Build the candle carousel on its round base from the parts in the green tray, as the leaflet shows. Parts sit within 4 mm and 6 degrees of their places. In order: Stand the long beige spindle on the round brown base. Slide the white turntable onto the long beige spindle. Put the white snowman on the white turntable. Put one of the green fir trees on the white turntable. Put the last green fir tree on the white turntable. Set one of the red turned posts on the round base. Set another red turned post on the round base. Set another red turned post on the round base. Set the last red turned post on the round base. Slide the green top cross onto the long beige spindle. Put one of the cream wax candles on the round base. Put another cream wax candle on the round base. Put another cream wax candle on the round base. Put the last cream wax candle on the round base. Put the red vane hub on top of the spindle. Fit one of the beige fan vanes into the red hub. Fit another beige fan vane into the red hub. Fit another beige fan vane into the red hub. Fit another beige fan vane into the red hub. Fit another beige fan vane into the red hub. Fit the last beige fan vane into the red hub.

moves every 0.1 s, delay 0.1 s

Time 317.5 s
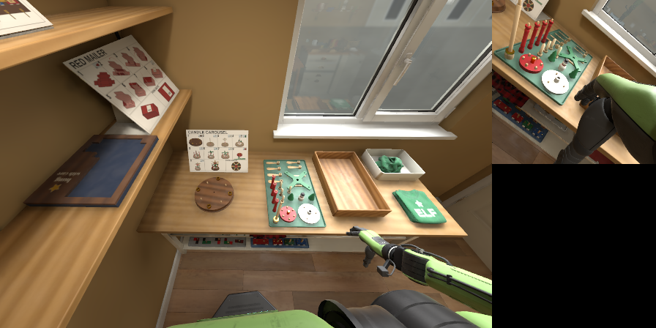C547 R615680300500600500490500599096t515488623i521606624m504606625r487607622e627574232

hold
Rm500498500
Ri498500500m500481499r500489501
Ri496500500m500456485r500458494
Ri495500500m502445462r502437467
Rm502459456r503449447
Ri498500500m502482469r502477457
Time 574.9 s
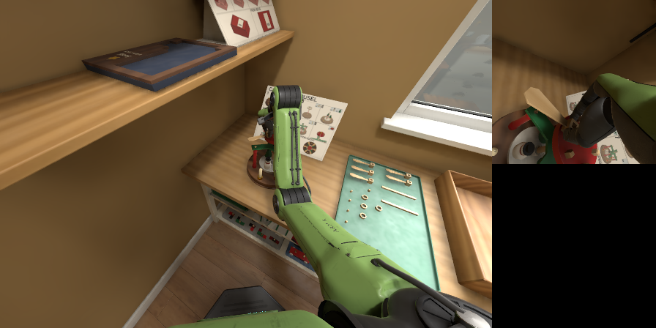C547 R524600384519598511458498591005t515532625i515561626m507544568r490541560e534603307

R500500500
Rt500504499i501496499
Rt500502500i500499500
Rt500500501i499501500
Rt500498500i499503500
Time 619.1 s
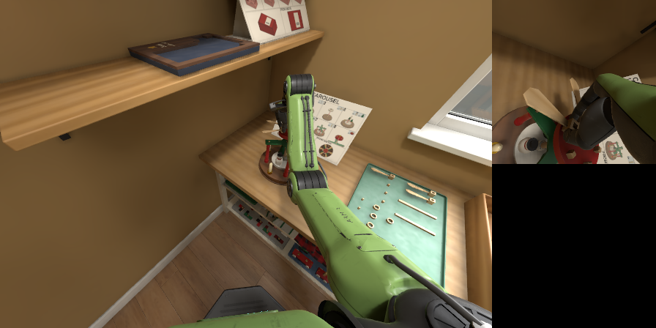C547 R539600393520598497476508597006t515532624i515561626m507544568r490541560e543593314

hold
Rt501504499i501496499
Rt500501500i500499500
Rt500499500i500501500
Rt500498500i500502500
Rt500497500i500503500
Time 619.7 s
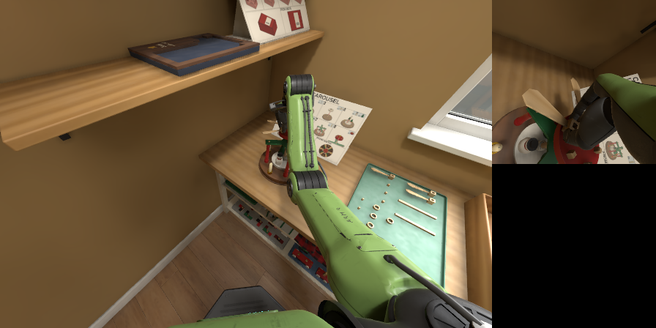C547 R539600393520598497476508597008t515530624i516562626m507544568r490541560e543594314

Rt500497500i499503500
Rt500498500i499504500m500500502r500500502
Rr500499504
Rm500500502r500499504
Rm500500502r500499503
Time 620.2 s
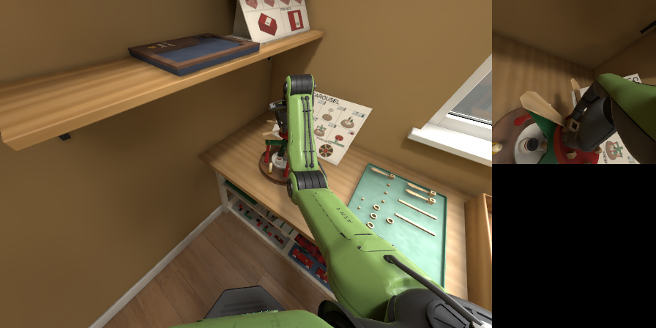C547 R539600393520598497476508597013t515528624i515566626m507544570r490540564e543594314

R500498499m500500502r500500502
R499491493m500500502
R497484485m500500502
R494489472500499500500
R492500463500498500500m499500502
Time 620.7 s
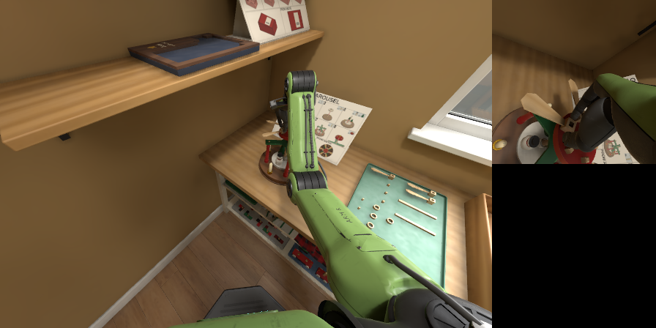C547 R538596387519598497476507597013t515527624i515567626m507544573r490540565e543595313

R490512476500496500500
R488517499500495500500
R485513518499495500500
R484506527499495500500
R487500531500496500500
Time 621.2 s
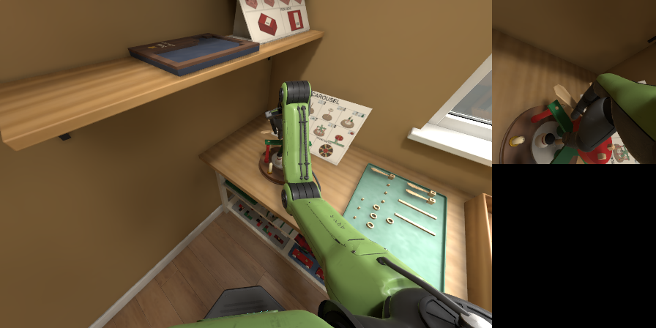C547 R532601387520598498468508595013t515527624i515567626m506544574r490540565e539598311

R492499532
R498499528
R502500523501501500500
R504500518
R504500514501502500500
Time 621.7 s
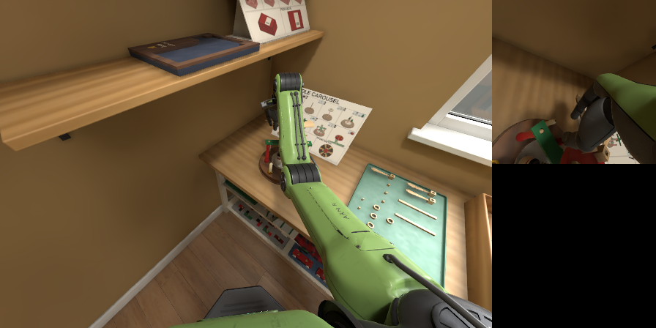C547 R531601400520598499467508594013t515527624i515567626m506544574r490540565e538587316

R504500511
R503499508
R501497503
R499495498
R498495497
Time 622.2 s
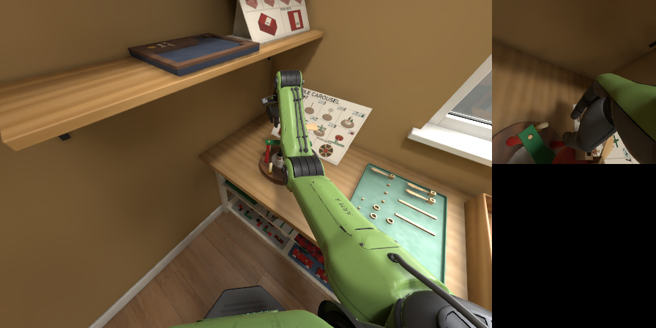C547 R532600403520598499469507595013t515527624i515567626m506544574r490540565e539584318

hold
hold
R500500500
R500498500
R501487499
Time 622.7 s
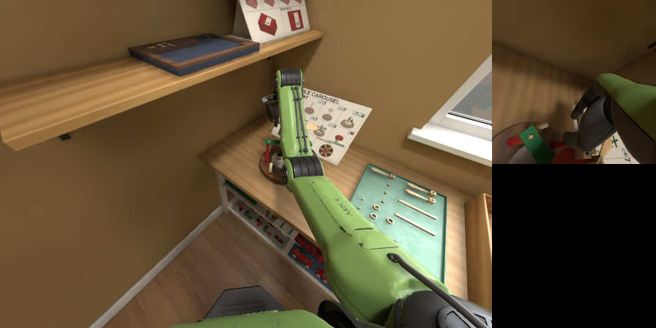C547 R532600403520598499468507595013t515527624i515567626m506544574r490540565e539584318

R505475498
R516469495500501498500
R529472490500503497500
R541486487500505496500
R547502485500507496500
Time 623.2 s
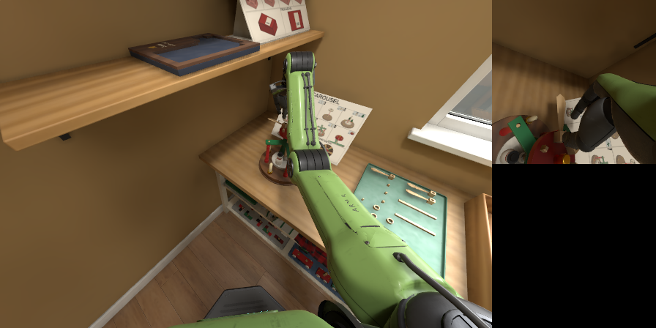C547 R543587399524597499473508596013t515527624i515567626m506544574r490540565e544580319

R549512485499508496500
R549513485499509495500
R550513485500509495500
R550513484500510495500
R549513484499511496500
